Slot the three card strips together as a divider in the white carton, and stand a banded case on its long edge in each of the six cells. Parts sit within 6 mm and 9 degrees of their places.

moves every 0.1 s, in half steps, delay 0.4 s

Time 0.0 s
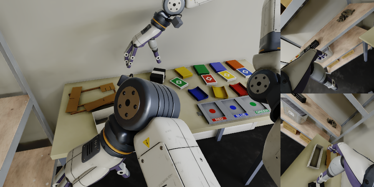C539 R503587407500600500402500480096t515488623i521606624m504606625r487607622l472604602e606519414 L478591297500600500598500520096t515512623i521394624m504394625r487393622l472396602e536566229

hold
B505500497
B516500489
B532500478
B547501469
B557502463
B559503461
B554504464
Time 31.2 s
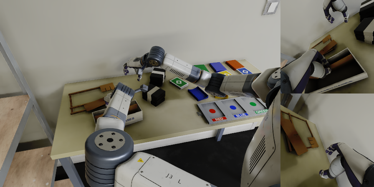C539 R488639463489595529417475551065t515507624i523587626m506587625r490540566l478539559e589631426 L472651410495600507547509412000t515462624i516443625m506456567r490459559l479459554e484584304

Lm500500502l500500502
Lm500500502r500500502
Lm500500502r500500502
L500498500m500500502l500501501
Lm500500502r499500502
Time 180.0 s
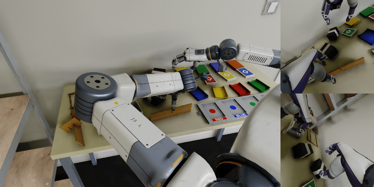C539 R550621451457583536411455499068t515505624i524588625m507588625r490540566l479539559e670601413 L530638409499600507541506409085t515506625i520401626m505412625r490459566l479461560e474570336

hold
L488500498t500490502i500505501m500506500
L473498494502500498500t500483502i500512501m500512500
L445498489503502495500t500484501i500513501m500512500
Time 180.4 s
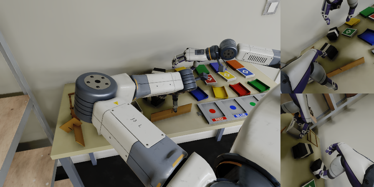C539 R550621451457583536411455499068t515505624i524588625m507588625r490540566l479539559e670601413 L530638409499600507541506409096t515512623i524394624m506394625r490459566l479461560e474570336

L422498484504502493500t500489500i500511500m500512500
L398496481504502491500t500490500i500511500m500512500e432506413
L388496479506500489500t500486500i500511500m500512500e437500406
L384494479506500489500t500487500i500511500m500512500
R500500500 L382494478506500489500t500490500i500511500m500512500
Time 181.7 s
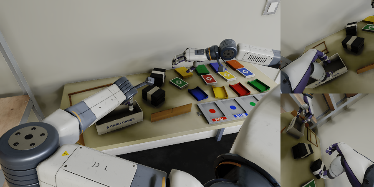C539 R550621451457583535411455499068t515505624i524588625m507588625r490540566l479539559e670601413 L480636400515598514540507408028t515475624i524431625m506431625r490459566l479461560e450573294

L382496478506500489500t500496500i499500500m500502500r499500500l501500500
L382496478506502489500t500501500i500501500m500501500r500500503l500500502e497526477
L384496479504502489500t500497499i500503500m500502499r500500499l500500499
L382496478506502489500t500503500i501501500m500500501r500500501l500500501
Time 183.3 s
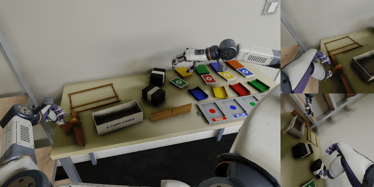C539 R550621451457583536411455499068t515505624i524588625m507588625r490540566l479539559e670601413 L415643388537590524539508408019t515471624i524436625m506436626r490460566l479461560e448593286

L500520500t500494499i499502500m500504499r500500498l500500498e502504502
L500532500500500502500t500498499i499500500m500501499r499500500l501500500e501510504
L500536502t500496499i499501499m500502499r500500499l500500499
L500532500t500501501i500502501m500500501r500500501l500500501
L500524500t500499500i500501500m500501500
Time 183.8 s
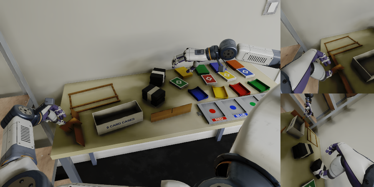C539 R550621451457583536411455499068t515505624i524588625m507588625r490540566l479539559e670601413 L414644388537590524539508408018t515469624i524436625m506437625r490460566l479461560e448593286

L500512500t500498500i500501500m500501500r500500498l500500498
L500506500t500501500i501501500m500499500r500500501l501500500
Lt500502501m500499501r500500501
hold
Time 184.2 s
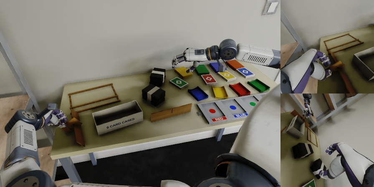C539 R550621451457583536411455499068t515505624i524588625m507588625r490540566l479539559e670601413 L415650388536590524539508408013t515467624i523438625m506439625r490460565l478461559e449595287

Ll500500501
Lt500495500i500505500m500506500
hold
Lt500494500i499506500m500506500
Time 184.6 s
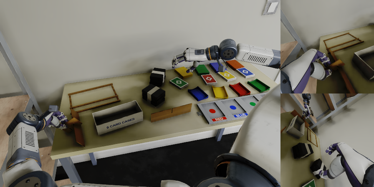C539 R550621451457583536411455499068t515505624i524588625m507588625r490540566l479539559e670601413 L414651388536590524539509408014t515468624i524439625m506438626r490460566l479461559e449596287

Lt500495500i499506500m500506500
Lt500495500i500506500m500506500
Lt500498499i500503499m500502499
Lt501490496i499504498m499504497r500500499l500500499
Lt502480492i498508496m499508495r500500497l500500497
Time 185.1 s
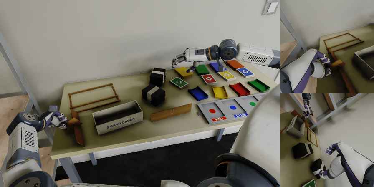C539 R550621451457583536411455499068t515505624i524588625m507588625r490540566l479539559e670601413 L414651388536590524539509408003t515463625i524444626m506445626r490460566l479461560e449596287

Lt503474488i497511495m499512493l501500497
Lr500500497
Lt503476489i497512495r500500497l501499497
hold
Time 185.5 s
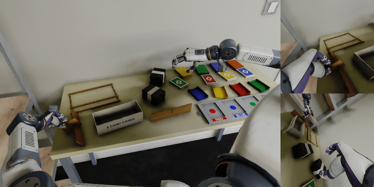C539 R550621451457583536411455499068t515505624i524588625m507588625r490540566l479539559e670601413 L414651388536590524539509408000t515461624i524447626m506447625r490460566l479461559e449596287

Lr500500497
Lr500500497l500500498
hold
L500498500r500499497l500500498
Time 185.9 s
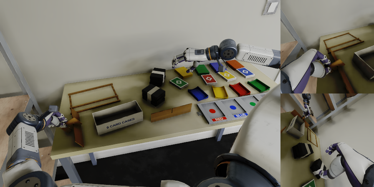C539 R550621451457583536411455499068t515505624i524588625m507588625r490540566l479539559e670601413 L414651388536590524539509408000t515460624i524448625m507447625r490460562l479460556e449596287

L500488500
L500474500
L504450501r499499499l500499499
L512428502502502500500
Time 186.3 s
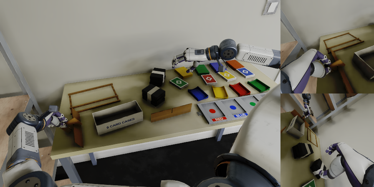C539 R550621451457583536411455499068t515505624i524588625m507588625r490540566l479539559e670601413 L414651388536590524539509408000t515460624i525448625m507447625r490460559l479460553e449596287

L531412506502508502500e493450482
L553410511503516505500t503476489r500499499l500499499e493452484
L582434517503526507500
L602468521504534509500
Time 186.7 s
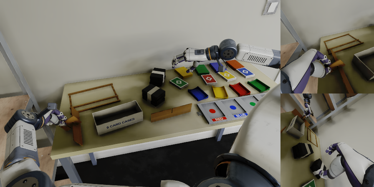C539 R550621451457583536411455499068t515505624i524588625m507588625r490540566l479539559e670601413 L415645388536590524539509408000t515460624i525448625m507447625r490459557l479459552e448592285

L612488523504540511500
L612492523504542511500
L610492522504544511500e502500519
L607492524506542511500e502494521
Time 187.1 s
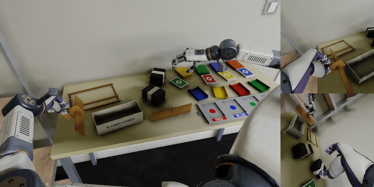C539 R550621451457583536411455499068t515505624i524588625m507588625r490540566l479539559e670602413 L426631390536591521528511405000t515460624i525448625m507447625r490458556l478458551e447586282

L605494523506542511500
L606496521506542511500
L604492521504542511500
L604494521504542511500
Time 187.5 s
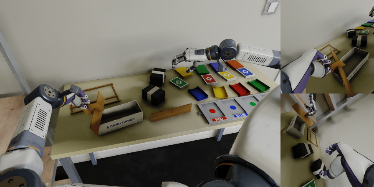C539 R550621451457583536411455499068t515505624i524588625m507588625r490540566l479539559e670601413 L447629394533593514500515401000t515460624i525448625m507447625r490458556l478458551e448585285

L604494521504542511500t504476489i495513494r500499500
L602492521506540511500e510492549
L604494519506542511500
L604492521506542511500
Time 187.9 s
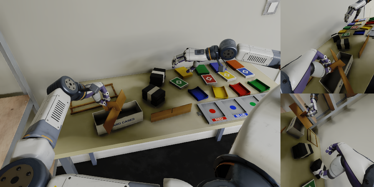C539 R550621451457583536411455499068t515505624i524588625m507588625r490540566l479539559e670602413 L467628398529595509472517406000t515460624i525448625m507447625r490458556l478458551e449586291

L604496519504542511500
L604494521504540511500
L604492521504540511500e528486571
L608492522506540511500
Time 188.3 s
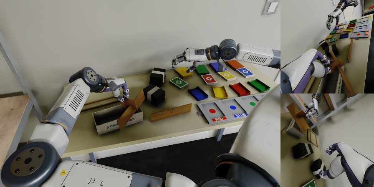C539 R550621451457583536411455499068t515505624i524588625m507588625r490540566l479539559e670601413 L486627402523597505446517418000t515459624i522447625m507447625r490457556l478458551e451585301

L610492520505542513500
L613494519505542513500
L612496521504540511500e553492582
L606504519504538509500e556492575
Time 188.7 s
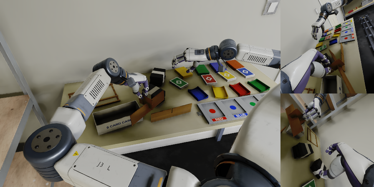C539 R550621451457583536411455499068t515505624i524588625m507588625r490540566l479539559e670602413 L506625405517599502425514436000t515459624i522447625m507447625r490457556l478458551e456584314

L581526514503528507500
L547546510503516505500
L516552503
L504542501
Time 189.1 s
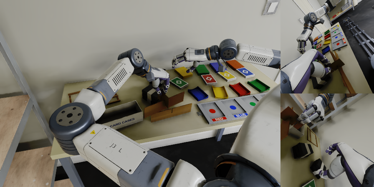C539 R550621451457583536411455499068t515505624i524588625m507588625r490540566l479539559e670601413 L527625409510600502409509459000t515459624i522447625m507447625r490457556l478458551e466582329

L500524500500500500500
L500508500
hold
hold
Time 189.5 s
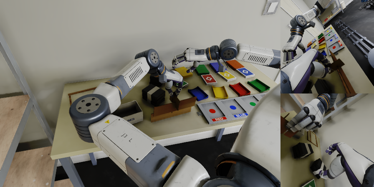C539 R550621451457583535411455499068t515505624i524588625m507588625r490540566l479539559e670601413 L535632411507600502405507469000t515459624i522447625m507447625r490457556l478458551e470586333

hold
hold
hold
L500504500
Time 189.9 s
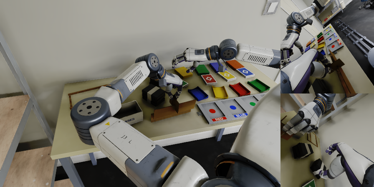C539 R550621451457583536411455499068t515505624i524588625m507588625r490540566l479539559e670601413 L536634411507600502405507469000t515459624i522447625m507447625r490457556l478458551e470587333

L500510500498502498500t503477489i499513494
L498514500497504495500
L498514500
L498514500496502497500i497511496m498512494
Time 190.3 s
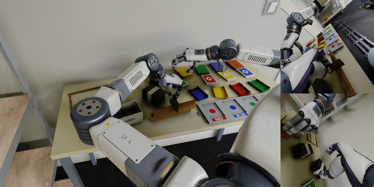C539 R550621451457583536411455499068t515505624i524588625m507588625r490540566l479539559e670601413 L535634411507600502405507469000t515459624i522447625m507447625r490457556l478458551e470587333

L500514500498502498500
L500508500498502498500
hold
L500500500
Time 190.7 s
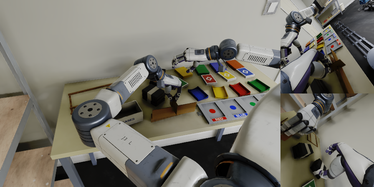C539 R550621451457583536411455499068t515505624i524588625m507588625r490540566l479539559e670601413 L535637410509600501405509470000t516460624i525448625m507447625r490457556l478458551e470590334

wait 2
L500500500500498500500
hold
L500500500502496498500
L500500500502494498500
